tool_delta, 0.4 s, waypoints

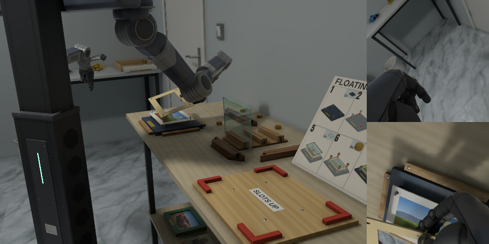R -17 345 1549, -97 25 6, 26 96 11, 0, tips 15 38 124, 26 48 125, 6 51 125, -10 43 56, -22 42 51. L -522 351 1929, 0 100 0, 17 0 -99, 25, tips 15 -19 125, 15 -75 126, 6 -43 74, -10 -40 66, -22 -39 60. Base. Camera 463, -1 28 96, 100 5 0

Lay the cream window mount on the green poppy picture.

R499507505504500502500t503529486i493488494m499486491r500500500l501500500 L500500500500500500499t500500500i500500500m500500500r500500500l500500500
